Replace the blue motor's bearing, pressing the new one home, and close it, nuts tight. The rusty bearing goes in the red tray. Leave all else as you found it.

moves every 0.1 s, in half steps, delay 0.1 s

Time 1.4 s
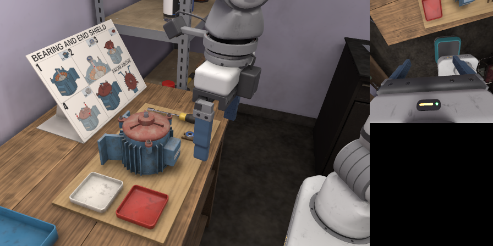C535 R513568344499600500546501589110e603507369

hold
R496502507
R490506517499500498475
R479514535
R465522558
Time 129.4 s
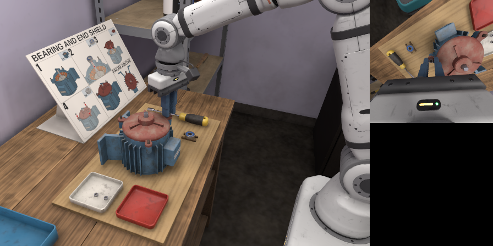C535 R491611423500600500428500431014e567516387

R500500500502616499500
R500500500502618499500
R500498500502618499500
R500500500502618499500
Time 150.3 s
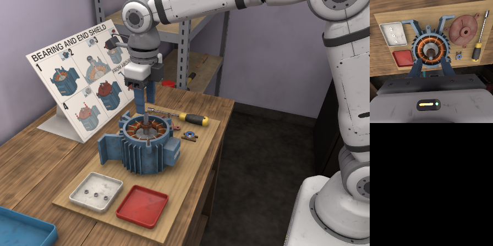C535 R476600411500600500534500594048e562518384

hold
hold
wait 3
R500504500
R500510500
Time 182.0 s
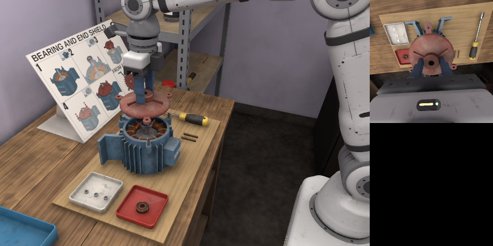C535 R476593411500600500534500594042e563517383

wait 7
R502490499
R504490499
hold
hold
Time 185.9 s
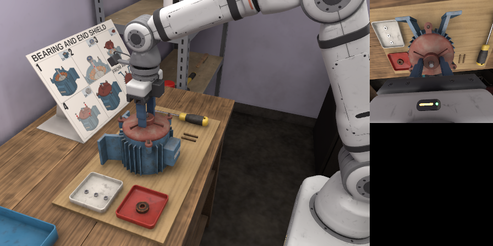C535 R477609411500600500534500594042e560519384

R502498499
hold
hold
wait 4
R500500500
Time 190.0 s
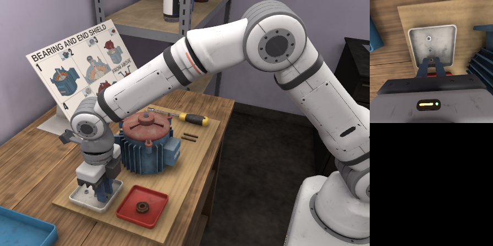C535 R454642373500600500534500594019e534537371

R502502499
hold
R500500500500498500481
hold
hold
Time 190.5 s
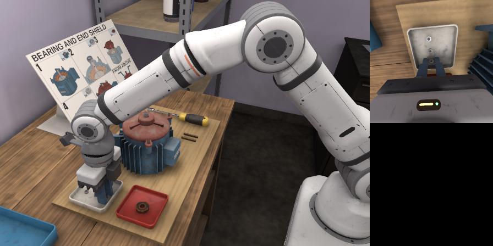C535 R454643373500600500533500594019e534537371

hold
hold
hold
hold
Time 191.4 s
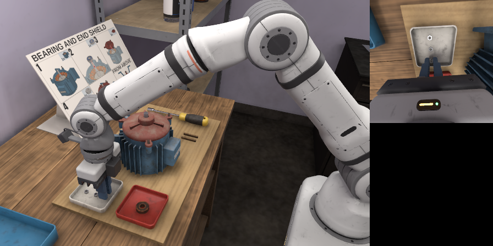C535 R454639373500600500527500596009e535536371

R509434508500408500500
R511432509500396500500
R516434512500390500500
R520436513499390498500
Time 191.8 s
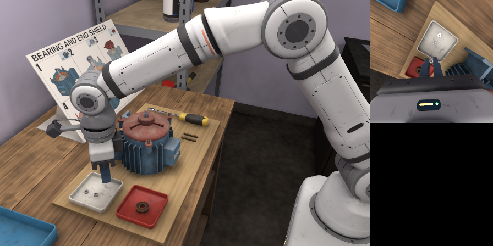C535 R456625375500600500461500592009e541531371

R525440516498390499500
R526442519498388501500
R531444522500388500500
R534446526500390500500
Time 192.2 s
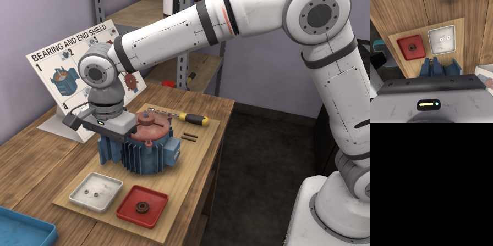C535 R462613378500600500407500536009e548525373

R537452527500390500500
R542456530499390498500
R547462532499390498500
R549472534498390501500
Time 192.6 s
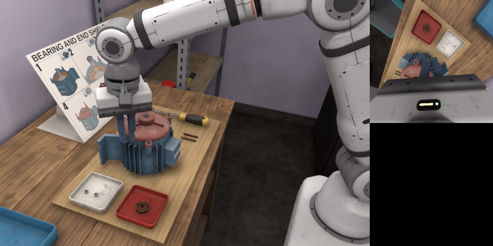C535 R470603384500600500409500459009e557519374

R550492536498394501500
R545510533500404500500
R529526523500436500500
R515530510500468500500
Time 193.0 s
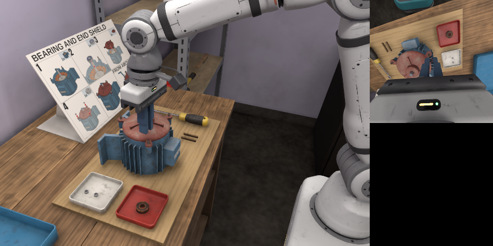C535 R480603391500600500462500408009e566515376

R505520503
hold
R500500500500500500500
hold
hold
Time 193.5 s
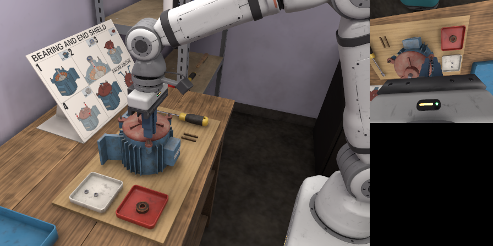C535 R481606392500600500466500406009e566515376

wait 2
R498502501
R498506501
R496512501
R496518501
R496520501
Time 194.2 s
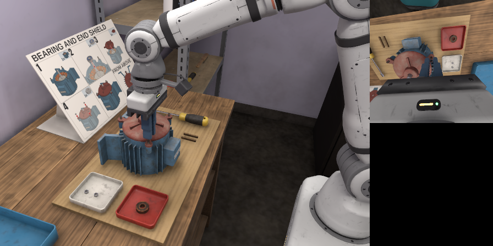C535 R480607392500600500466500406009e565516377

R498516501
R500510500
hold
R500502500
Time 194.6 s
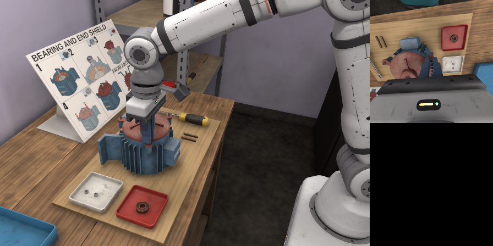C535 R480611392500600500466500406009e564516377

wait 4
R500500500
R500502500
R500504500
hold
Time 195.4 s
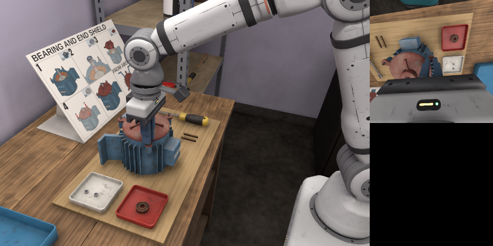C535 R480611392500600500466500406009e563516377

R500504500500504500500
R500504500500528500500
R500504500500558500500
R500504500500588500500
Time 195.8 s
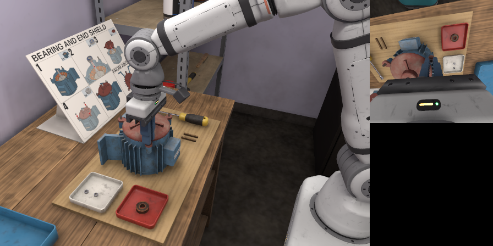C535 R480611392500600500459500409009e563516377

R500504500502608499500
R500504500501618498500
R500504500500620500500
R500504500500620500500
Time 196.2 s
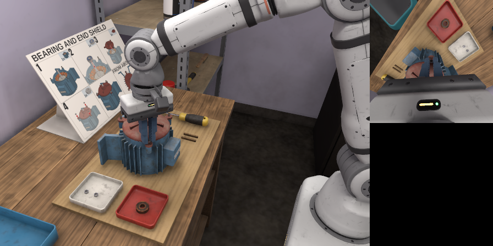C535 R480611392500600500409500458009e563516377

R500504500502620499500
R500504500501620498500
R500504500501620498500
R500504500500620500500
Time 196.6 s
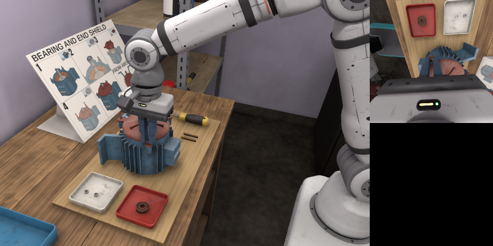C535 R480611392500600500409500541009e563516377

R500504500500620500500
R500504500500620500500
R500504500502620499500
R500504500502620499500
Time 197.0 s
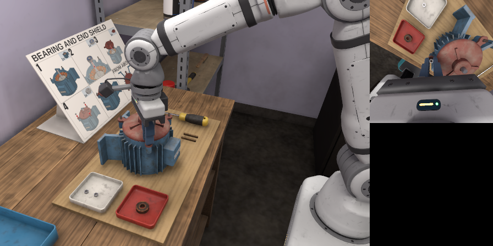C535 R480611392500600500471500596009e563516377

R500504500500620500500
R500504500500620500500
R500504500500620500500
R500504500500620500500
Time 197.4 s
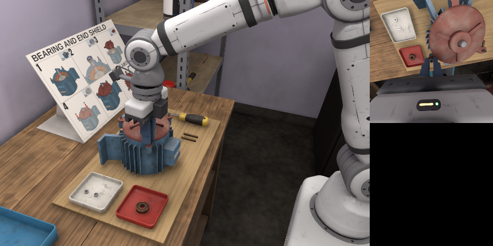C535 R480611392500600500553500585009e563516377

R500504500500620500500
R500504500501620498500
R500504500501620498500
R500504500502620499500
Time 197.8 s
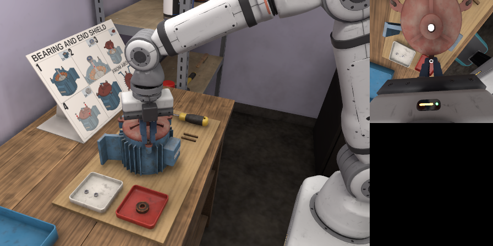C535 R480611392500600500599500515009e563516377

R500504500500620500500
R500504500500620500500
R500504500502620499500
R500504500502620499500
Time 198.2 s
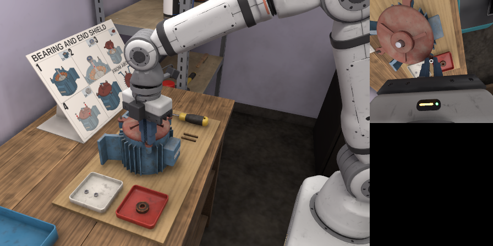C535 R480611392500600499576500435009e563517377

R500504500502614499500
R500504500500586500500
R500504500500554500510
R500504500500526500505
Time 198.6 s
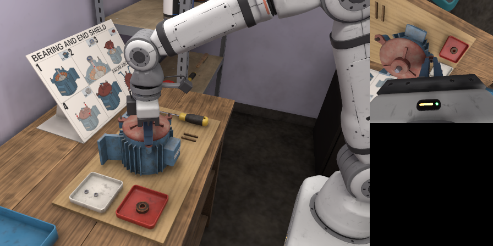C535 R480611392500600500511500401009e563517377

hold
hold
R502498499500496500500
R500498500500472500500
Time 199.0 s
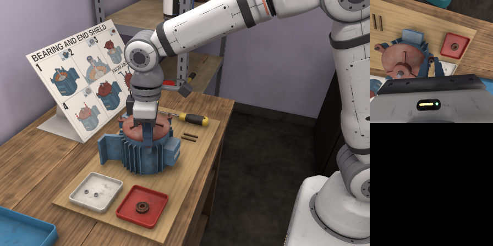C535 R480612392500600500499500400014e563517377

R500498500500442500500
R500500500500410500500
R500500500500390500500
R500500500498380501500
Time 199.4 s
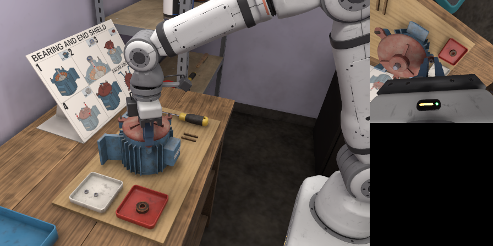C535 R480612392500600500537500407014e563517377

R500500500498378501500
R500500500498378501500
R500498500500378500500
R500498500500378500500
